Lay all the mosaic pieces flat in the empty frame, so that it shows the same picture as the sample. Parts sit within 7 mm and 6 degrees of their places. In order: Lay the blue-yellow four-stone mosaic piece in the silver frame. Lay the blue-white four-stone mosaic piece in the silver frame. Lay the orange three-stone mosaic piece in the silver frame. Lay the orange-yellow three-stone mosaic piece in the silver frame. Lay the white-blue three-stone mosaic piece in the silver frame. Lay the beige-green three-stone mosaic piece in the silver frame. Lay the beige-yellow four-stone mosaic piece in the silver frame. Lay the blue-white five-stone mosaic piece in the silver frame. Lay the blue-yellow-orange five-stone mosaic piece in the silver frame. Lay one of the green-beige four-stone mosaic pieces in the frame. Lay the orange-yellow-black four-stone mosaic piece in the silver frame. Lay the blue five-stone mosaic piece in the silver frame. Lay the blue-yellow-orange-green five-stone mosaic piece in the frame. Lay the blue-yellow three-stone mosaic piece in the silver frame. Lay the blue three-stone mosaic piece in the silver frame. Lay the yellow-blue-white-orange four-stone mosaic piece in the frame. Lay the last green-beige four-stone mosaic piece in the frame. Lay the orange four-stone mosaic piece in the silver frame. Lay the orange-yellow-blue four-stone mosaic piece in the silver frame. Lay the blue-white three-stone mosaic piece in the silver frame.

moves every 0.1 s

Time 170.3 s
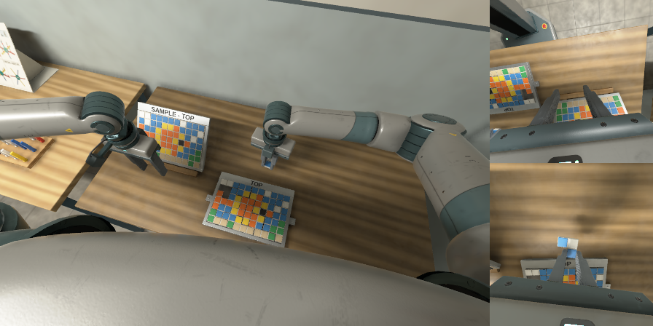C562 R518671339500600500591500458022e600595317 L426649324500600500404500527060e348565296 E509562

R432500455500493500500e443517512
R433502455500493501500e439518509
R434506456500493501500e438518505
R443515461500493501500
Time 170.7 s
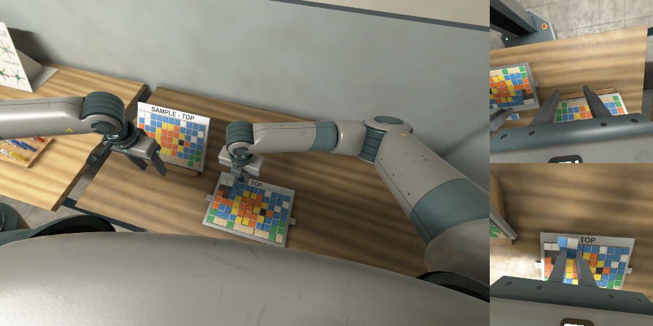C562 R494672323500600500594500466022e579601320 L426649324500600500404500527060e348565296 E509562

R454524469500494500500
R472527480500495501500
R487523490500497501500
R497514496
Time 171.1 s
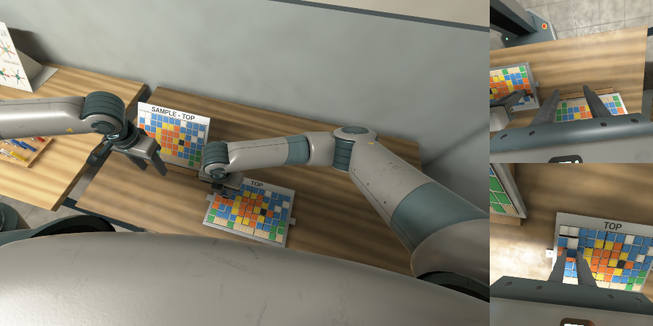C561 R481681315500600500596500472022e567607318 L427649324500600500404500527060e349565297 E509562

hold
R501501499
hold
hold
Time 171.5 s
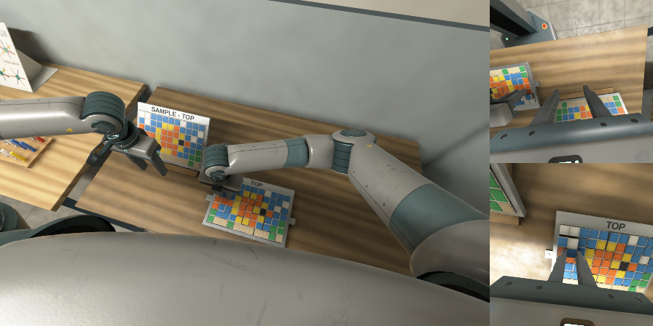C561 R481683315500600500596500473022e566608317 L426649324500600500404500527060e348565296 E509562

R501500500
R502501500
R502503500
R501504500
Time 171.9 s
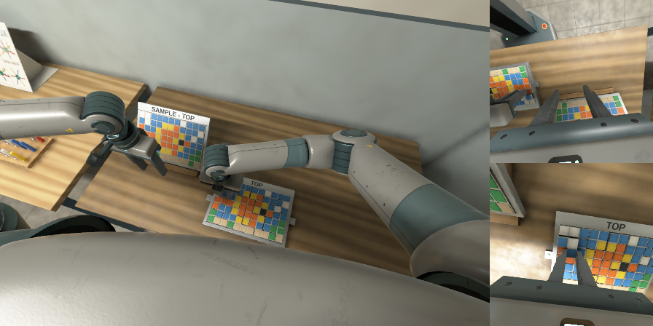C561 R481683315500600500596500473022e566609317 L426649324500600500404500527060e348565296 E509562

R500505499
R500504499
R501503499
R501501499500500500510
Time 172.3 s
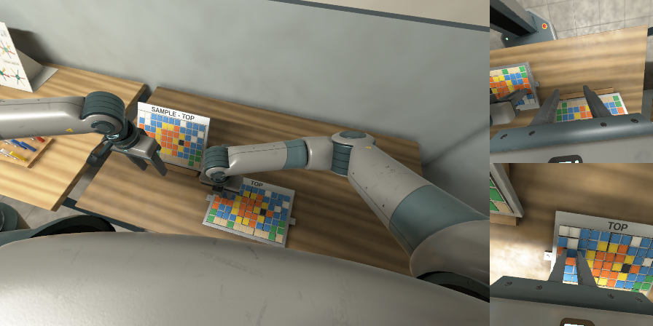C561 R481685315500600500596500473022e566609316 L426649324500600500404500527060e348565296 E509562

R501500499500500500507
hold
hold
R501499499
R501494499
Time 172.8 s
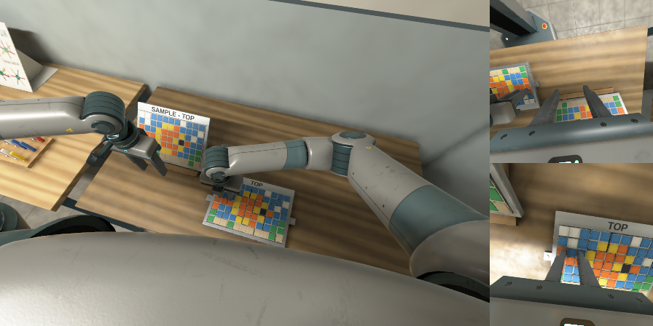C561 R481685315500600500596500473029e566610316 L426649324500600500404500527060e348565296 E509562

R501488499
R504481500
R510477500501500500530
R527472501e525483508
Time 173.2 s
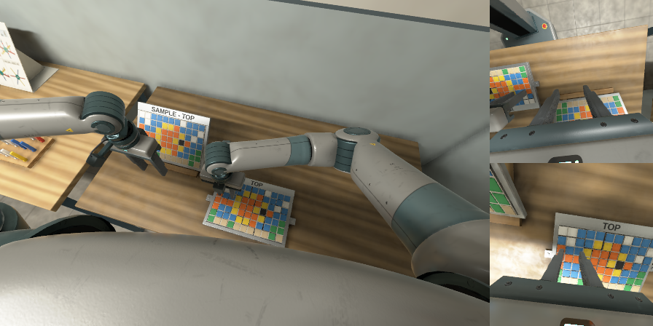C561 R483680315500600500596500473038e568607318 L426649324500600500404500527060e348565296 E509562

R544470502500500500500e542479507
R559470504e557477503
R567473504e564478498
R571476504e567477492
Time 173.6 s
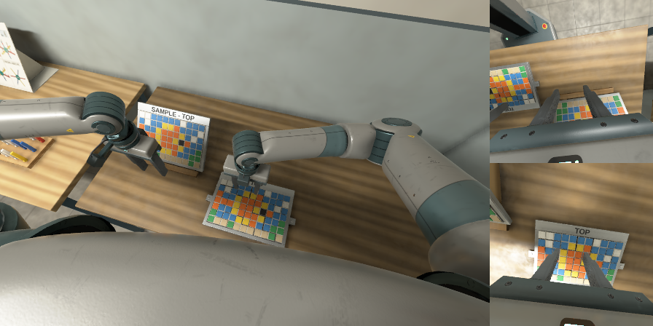C561 R504669317499600501596501473059e586600319 L426649324500600500404500527060e348565296 E509562

R571477503e568475487
R571478504e567473483
R571478504
R571479504
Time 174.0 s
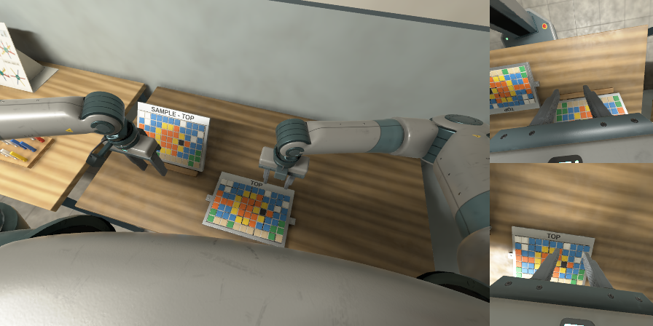C561 R529661319499600501596501473059e611591313 L426649324500600500404500527060e348564296 E509562

R571478504
R571479504
R571479504e556466461
R567480504e550467460
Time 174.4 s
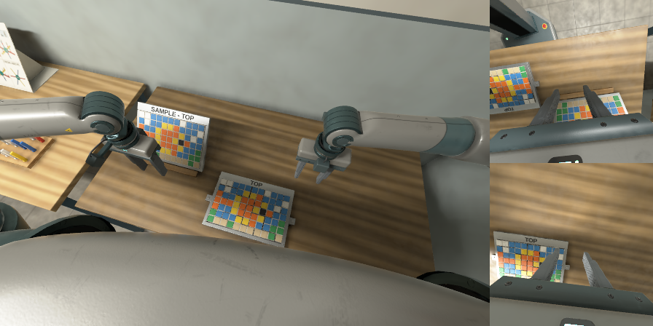C561 R554653321499600500596501473059e633580300 L426649324500600500404500527060e347564296 E509562

R561482503e543470461
R546486502
R532490501
R516495500
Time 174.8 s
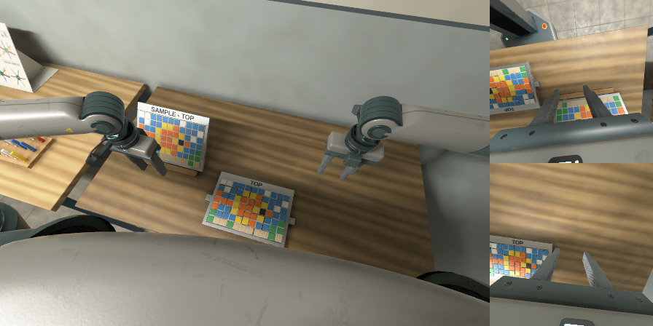C561 R569649322499600500596501473059e646571288 L426649324500600500404500527060e347564296 E509562

hold
hold
hold
hold
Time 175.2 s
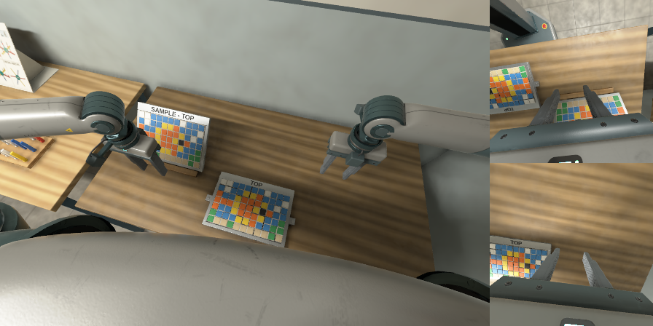C561 R570649322500600500596500473059e647571287 L426649324500600500404500527060e347564296 E509562

hold
hold
hold
hold
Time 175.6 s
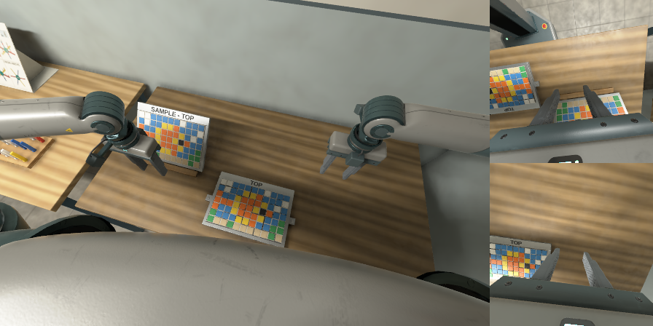C561 R570649322500600500596500473059e647571287 L426649324500600500404500527060e347564296 E509562

hold
hold
hold
hold
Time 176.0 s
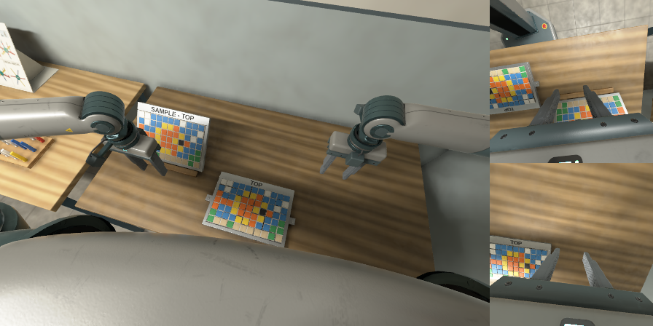C561 R570649322500600500596500473059e647571287 L426649324500600500404500527060e347564296 E509562

done
